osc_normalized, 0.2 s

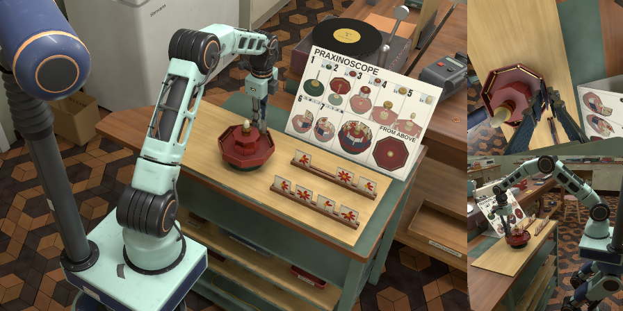R 614 46 914, 0 -1 -100, 100 -1 0, 16. Base. Camera -506 -549 1996, 61 38 -70, 53 -85 0

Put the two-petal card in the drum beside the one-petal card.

[0.000, 0.000, 0.000, 0.000, 0.000, 0.000, 0.77, 0.000, 0.000, 0.000]
